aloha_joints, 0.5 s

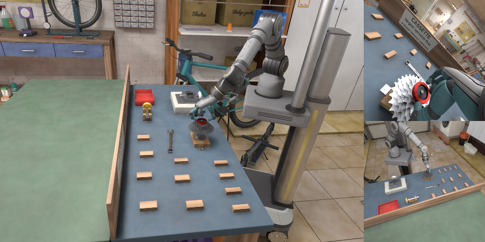R joints -63 33 4 96 -53 36 87, 326 449 898, 0 1 -100, 94 34 0, 30, tips 13 10 91, 13 69 91, 5 36 62. Torso joints 531. Base. Camera 181 1317 1377, 22 -85 -48, -96 -28 6
[-1.107, 0.572, 0.072, 1.673, -0.925, 0.622, 1.514, 0.37, 0.013, 0.010, 0.091, 0.013, 0.069, 0.091, 0.005, 0.036, 0.062, 0.531, 0.000, 0.000, 0.000]

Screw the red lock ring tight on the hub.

[-1.114, 0.583, 0.066, 1.670, -0.933, 0.624, 1.527, 0.31, 0.013, 0.015, 0.091, 0.013, 0.065, 0.091, 0.005, 0.036, 0.062, 0.531, 0.000, 0.000, 0.000]
